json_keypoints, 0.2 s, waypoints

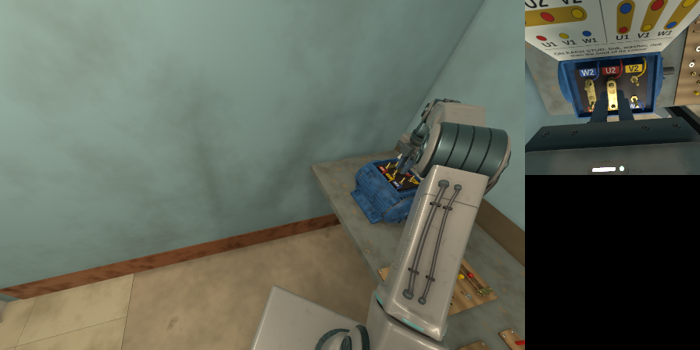R 692 -91 217, 0 -1 -100, -80 -60 0, 15. Base. Camera -2 181 749, 64 26 -73, 38 -92 0
{"arm": {"points": [692.3, -89.9, 337.2, 706.5, -80.2, 217.1, 678.4, -101.0, 217.2]}, "base": [0.0, 0.0, 0.000]}

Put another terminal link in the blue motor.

{"arm": {"points": [691.9, -90.0, 331.5, 700.0, -84.8, 211.5, 684.0, -96.7, 211.6]}}
